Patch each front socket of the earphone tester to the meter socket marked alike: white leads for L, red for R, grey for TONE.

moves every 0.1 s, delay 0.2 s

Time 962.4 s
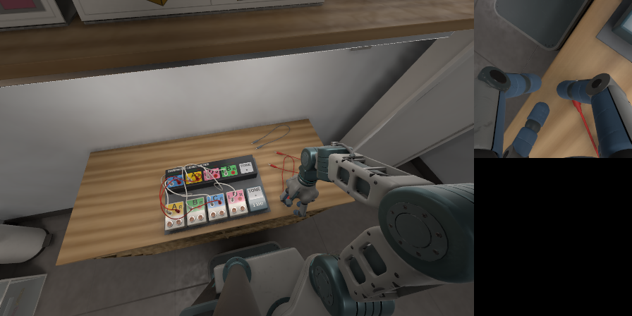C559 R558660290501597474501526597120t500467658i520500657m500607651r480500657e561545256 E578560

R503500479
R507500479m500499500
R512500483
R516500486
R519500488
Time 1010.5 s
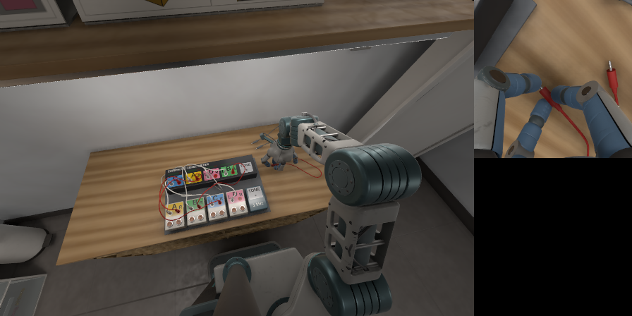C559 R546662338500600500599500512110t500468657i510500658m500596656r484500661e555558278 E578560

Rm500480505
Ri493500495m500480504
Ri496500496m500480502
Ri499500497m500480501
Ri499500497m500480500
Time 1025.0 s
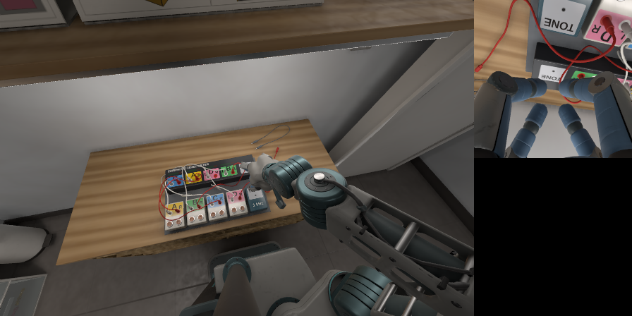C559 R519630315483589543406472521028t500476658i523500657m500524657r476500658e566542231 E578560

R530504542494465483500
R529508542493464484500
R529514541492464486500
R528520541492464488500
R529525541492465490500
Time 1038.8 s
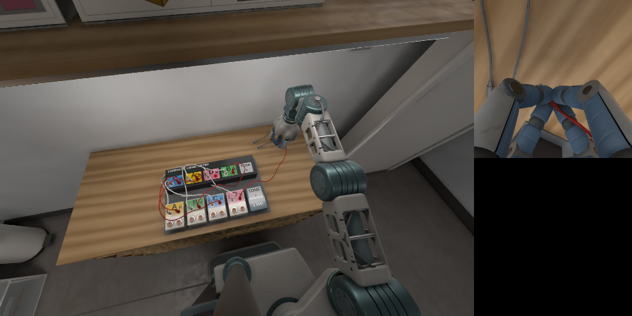C560 R551649358499600500498500400006t500488656i510500657m500514658r487500657e563591288 E578560

R479479458499524508500t500527481i459500465m500457465r541500466
R478479457497528510500t500528480i458500462m500456462r543500463
R476479457496531511500t500527480
R472481460495532512500
R467484463493533512500
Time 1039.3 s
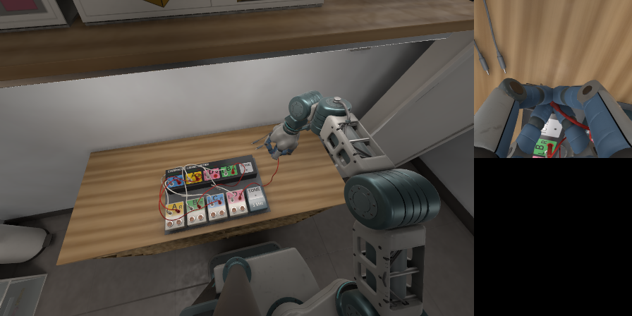C559 R540639338486599502458496409005t500489656i510500657m500513658r487500657e567568270 E578560

R462488467491534513500
R457491471490534513500
R455492473489534513500
R454493475488533513500
R455494475487531513500
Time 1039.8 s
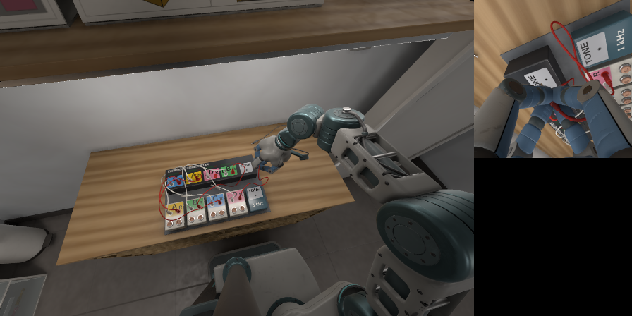C559 R520632321467594504417473451005t500489655i510500657m500513658r487500657e567555256 E578560

R455495475487529513500
R455498486487526512500
R455501504487524511500
R455506518487521510500
R456509523489518509500
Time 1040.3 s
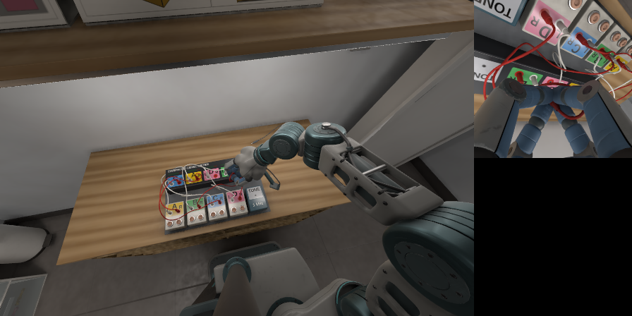C559 R496629311450586506414449506005t500489655i510500657m500513658r487500657e563550250 E578560

R465515518492513506500
R479524511496507503500
R491527505499503502500
R498523502e497511506
R500515501
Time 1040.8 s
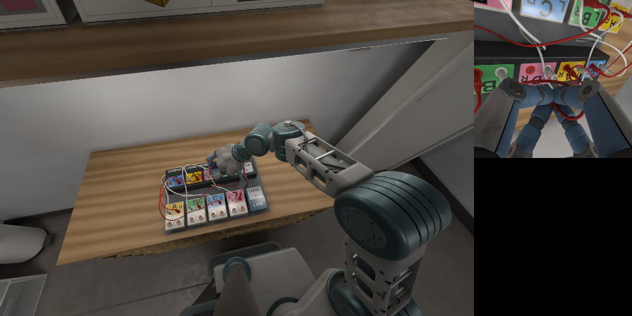C559 R478638319442581506425444534005t500489655i510500657m500513658r487500657e553556262 E578560

R501507500t500523485i463500470m500461470r537500471
Rt500519488i468500476m500466476r532500477
hold
hold
R501501500
R501502501
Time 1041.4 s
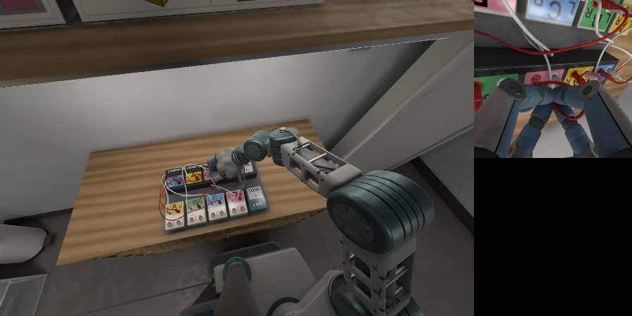C559 R478643319442581507425443534006t500489656i510500657m500514658r487500657e552559264 E578560

R501504501501500499500
R500505501
R500505500
R500503500
R500502499
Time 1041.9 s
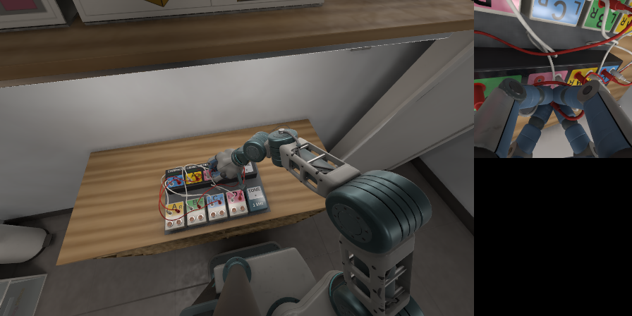C559 R478645320442581508425443534006t500489656i510500657m500514658r487500657e552559264 E578560

R500502499
R500503500
R500503500
R500503500
R500503500t500522486i464500472m500462472r536500473
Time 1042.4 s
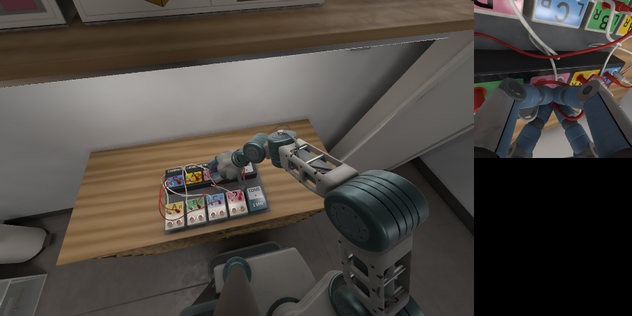C559 R478646320442581508425443533006t500489656i510500657m500514658r487500657e552560264 E578560

R500503500t500525483i461500467m500459467r540500468
R500503500t500522486i465500472m500462472r536500473
Rt500524483i461500467m500459467r539500468
Rt500527481i458500463m500456462r543500463
hold
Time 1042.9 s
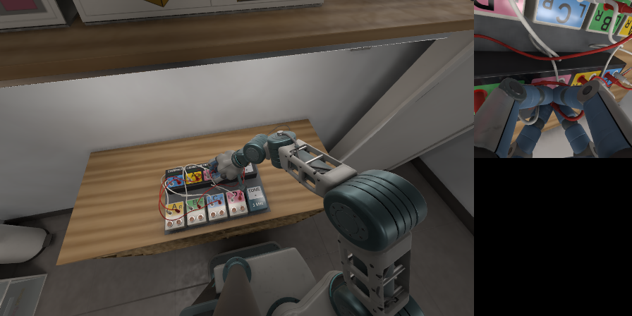C559 R478647320442581508425443533005t500489655i510500657m500514658r487500657e552560265 E578560

hold
R499503500
R499505500499500500500
R499507500
R499508500
R499508500
R499510500
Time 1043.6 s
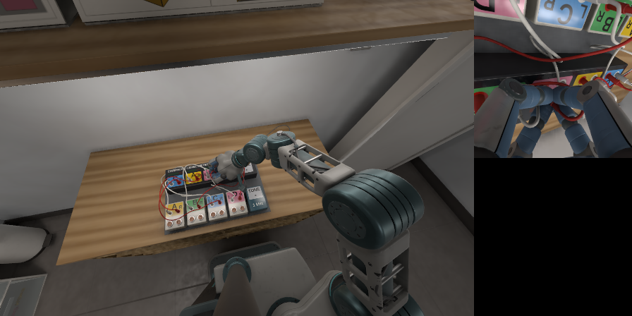C559 R478648320442581507425443534005t500489655i510500657m500513658r487500657e551561265 E578560

R499512500
R499512500
R500511500
R499511500499500500500
R499510500
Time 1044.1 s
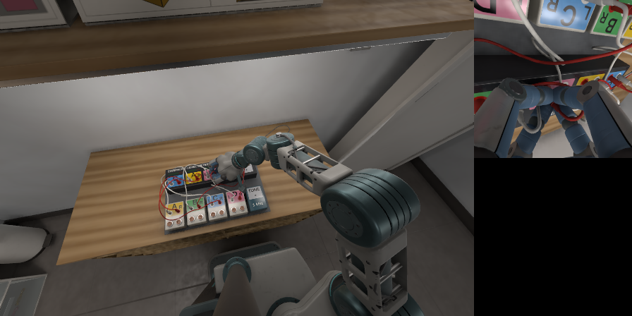C559 R478650320442581508425443533005t500490655i510500657m500514658r487500657e551562266 E578560

R499507500
R499505500
R499503500
hold
hold
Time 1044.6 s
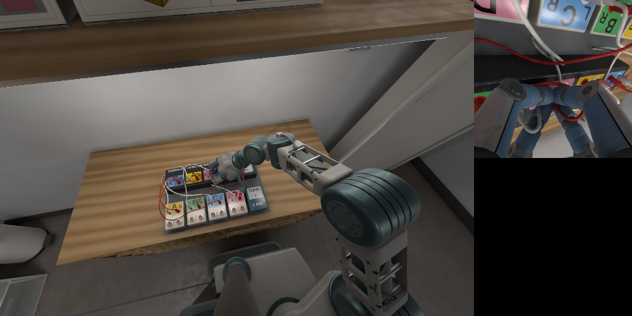C559 R478649320442581507425443534005t500490655i510500657m500514658r487500657e551561266 E578560

R500502500t500526481i459500464m500457463r542500464
R500501500t500516489i471500477m500468476r530500477
Rt500499498i495500494m500492493r507500494
Rt500488502i512500500m500508499r491500500
Rt500487503i514500501m500510500r489500501
Rt500487504i515500502m500511501r488500502
R501499499t500495501i509500501m500507501r490500501
R500498499i505500501m500502501
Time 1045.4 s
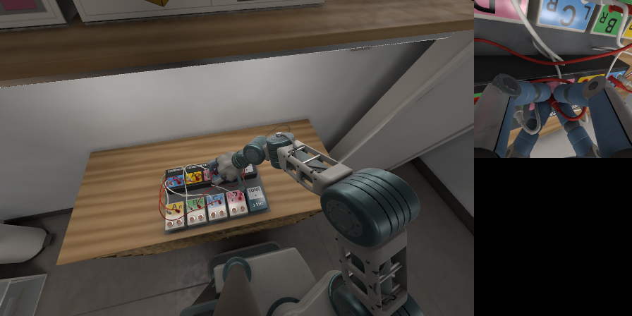C559 R478650320442581507425443534019t500480656i517500656m500519656r482500656e551561266 E578560

R500492499t500497501m500499500
R500483500t500499500i500500499m500498499r500500499
R501472500t500508497i489500496m500489495r512500496
R502465501t500514493i480500490m500480490r522500490
R504465501t500502500i498500500m500498500r502500500
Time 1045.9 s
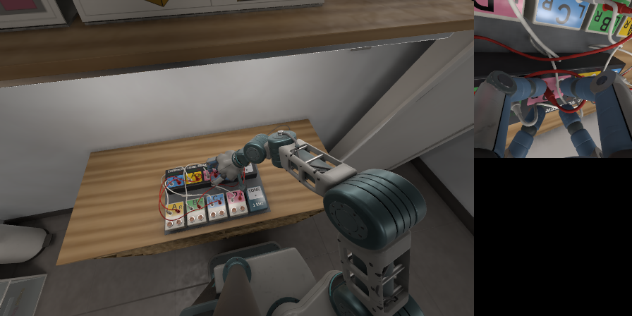C559 R478646319442581507425443534030t500475658i525500657m500524657r473500657e552560265 E578560

R506469501t500494503i507500504m500508504r495500504
R507477502
R507484502r495500503
R504492501
Ri501500500
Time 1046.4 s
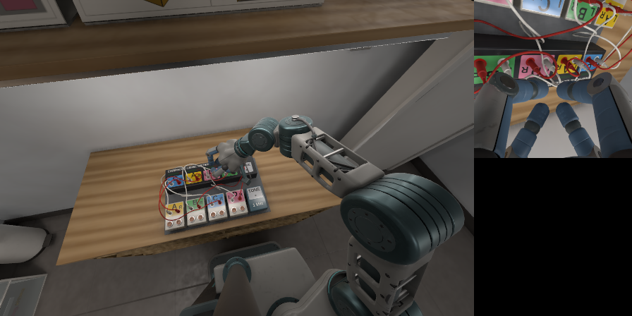C559 R481630320442581507425443534024t500478657i521500657m500521656r479500657e555555261 E578560

R500500500
hold
hold
R505504505497504499500
R511507511494508498500
R521506521490515496500
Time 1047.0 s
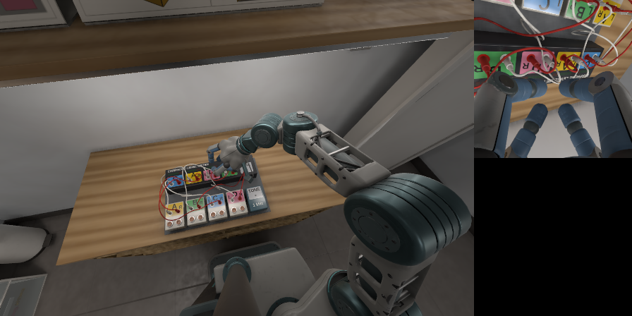C559 R482628320442581507425443534028t500477658i523500657m500523657r477500658e556555261 E578560

R528503527486521494500
R532500531483527493500
R532500532482531493500
R530500531482533492500
R528500529483533491500
